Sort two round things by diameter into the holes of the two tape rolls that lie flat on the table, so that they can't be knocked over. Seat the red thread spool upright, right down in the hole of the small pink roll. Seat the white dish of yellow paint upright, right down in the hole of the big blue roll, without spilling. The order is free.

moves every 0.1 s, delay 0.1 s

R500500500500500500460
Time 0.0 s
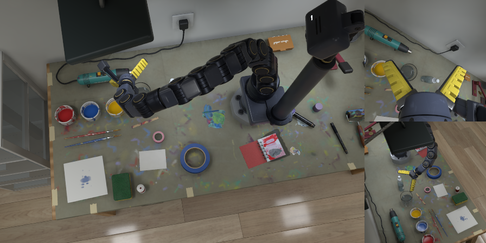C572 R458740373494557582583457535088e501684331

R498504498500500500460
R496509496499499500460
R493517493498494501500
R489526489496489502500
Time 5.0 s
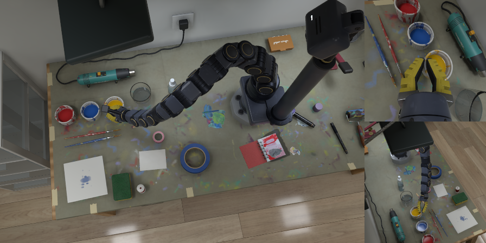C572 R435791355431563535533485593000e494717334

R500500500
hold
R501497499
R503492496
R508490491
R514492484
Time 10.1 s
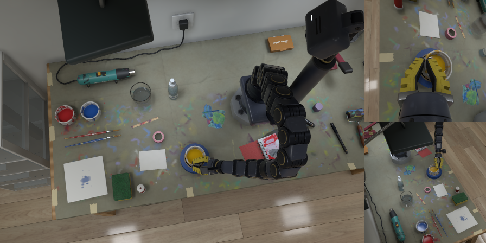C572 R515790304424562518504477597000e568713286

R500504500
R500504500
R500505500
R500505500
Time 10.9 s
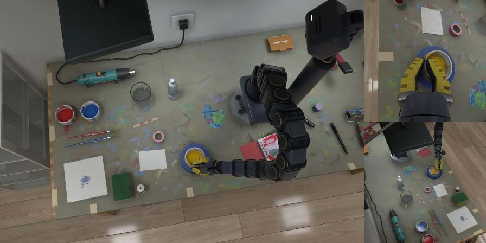C572 R514794304424563514503482598000e571719286

R501503501488501500500e521514513
R500503501491501500500e512510508
R500503501495500500500e505507504
R500500500500500500500
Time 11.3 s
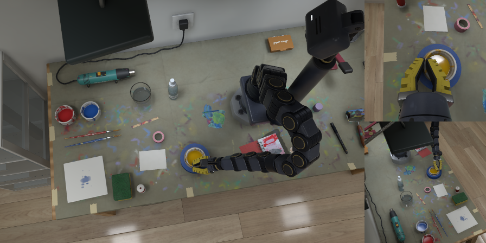C572 R514796305423564504504498600000e580725291

R500499500501501499500
hold
R500500500499500500500
hold
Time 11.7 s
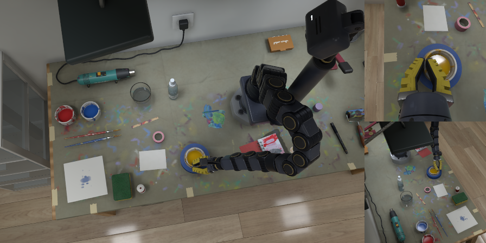C572 R514796305424565504504498600000e580724292

hold
R500500500500500500531
R500500501499500500500
hold
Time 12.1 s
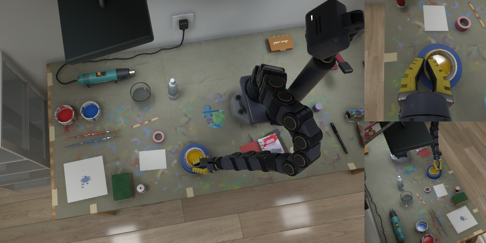C572 R514796305424564504504499600009e581725292

hold
hold
R500495499
R499488499
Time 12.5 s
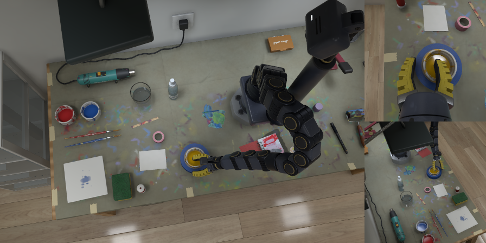C572 R514796305424565503504500600039e581725292

R495481497
R489477494
R479480490500500501500e487484502
R470486485500500502500e470485496
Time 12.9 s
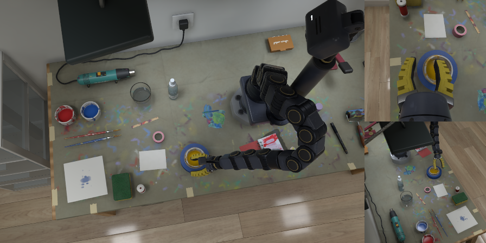C572 R512788303424565503504500600039e581719294

R463490481500500502500e451480489
R457491480499500503500e439479489
R454492478499500503500e438483493
R454493478500500503500
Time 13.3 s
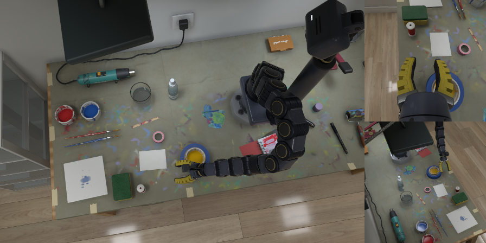C572 R496783296422562503504500600039e561711290

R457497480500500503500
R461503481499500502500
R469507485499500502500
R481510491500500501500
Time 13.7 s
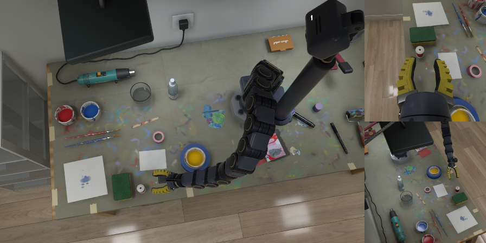C572 R478782287420560503505501600039e538708289

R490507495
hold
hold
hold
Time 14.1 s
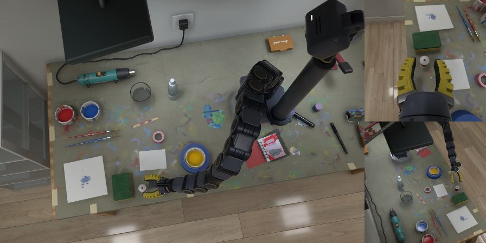C572 R472785284419559503505501600039e532711289

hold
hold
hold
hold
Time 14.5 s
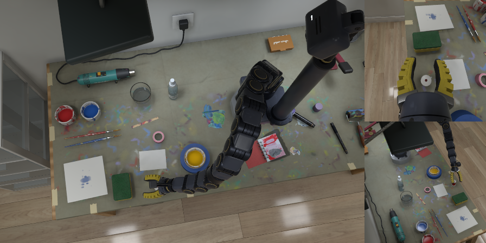C572 R472785284419559503505501600039e532711289

hold
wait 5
R507501500500500500516
R515503501
R523504502
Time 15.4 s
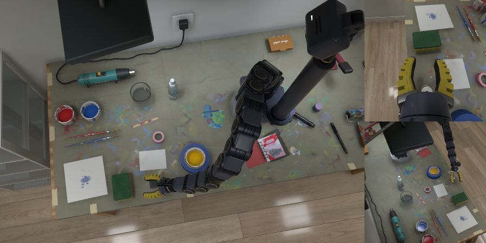C572 R473785284419559503505501600046e533711289

R529504502
R532504501
R530505502
R522507503501500500500
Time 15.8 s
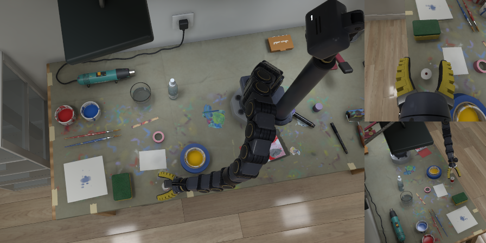C572 R485787285419559503505501600056e545713287

R512510502
R501515500
R493519500
R491518501
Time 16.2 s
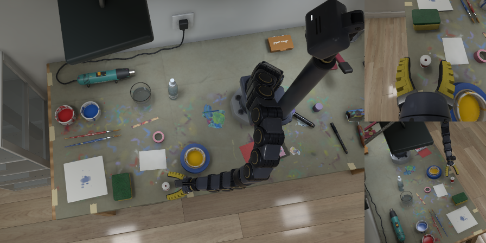C572 R491791286419559503504500600056e551717285

R492513501
hold
R499502500
hold
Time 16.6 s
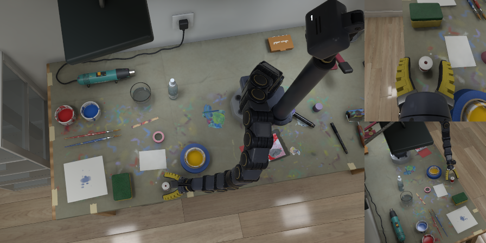C572 R488797286419559504505500600056e546722285

hold
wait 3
R500500500500500500460
R500500500500500500460
R500500500500500500460
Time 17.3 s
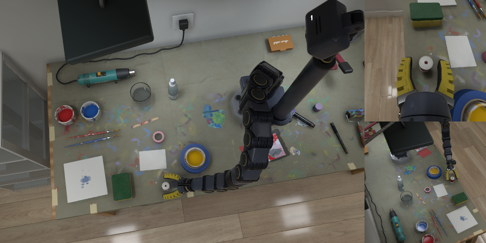C572 R488797286419559504505500600041e546722285

R500500500500500500472
hold
hold
R500497501
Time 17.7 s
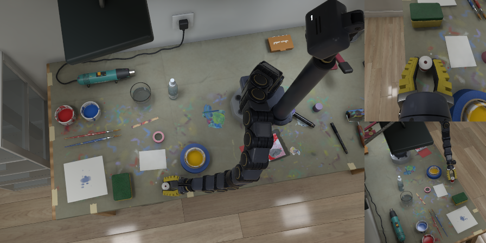C572 R488797286419559503504500600023e546722285

R500489502
R498483506500501500500e501483502
R496480514
R494484526500503498500
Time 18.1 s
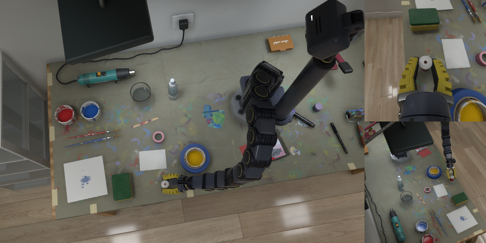C572 R487792288419559504505500600023e547718286

R492490536500507495500
R490495544500510493500
R489498548499510492500
R488499549498511492500e488499518
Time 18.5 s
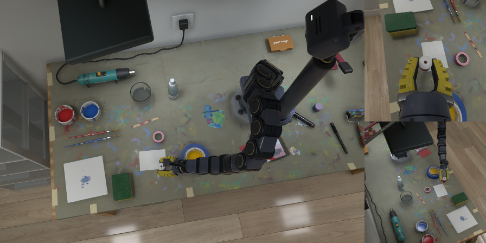C572 R484788305425565512516500599023e546713292

R488498551499512493500e469489517
R489500548499511493500
R490504543498509494500
R492507536499506496500
